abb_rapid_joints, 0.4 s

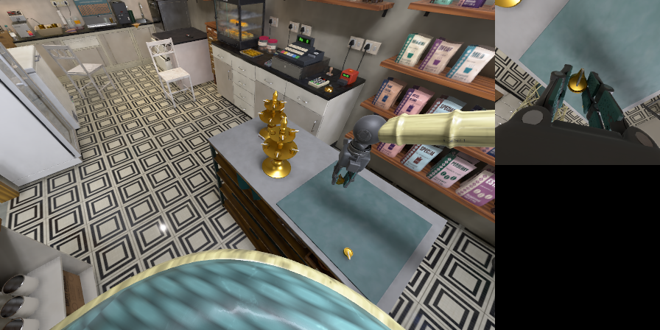R joints 119 35 49 113 105 61 63, 671 -131 1074, -1 0 -100, 5 -100 0, 30. Torso joints 795. Base. Camera 123 30 1642, 62 26 -74, 39 -92 0
MoveAbsJ [119.0,35.3,48.5,113.5,104.9,60.5,62.8], vmax, fine, tool0;
g_MoveTo 29.6;
Set_torso [795.3];
Set_base [0.0,0.0,0.0];

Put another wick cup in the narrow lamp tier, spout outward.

MoveAbsJ [117.1,28.2,53.7,101.6,110.6,64.8,55.7], vmax, fine, tool0;
g_MoveTo 24.8;
Set_base [-0.1,0.0,0.0];
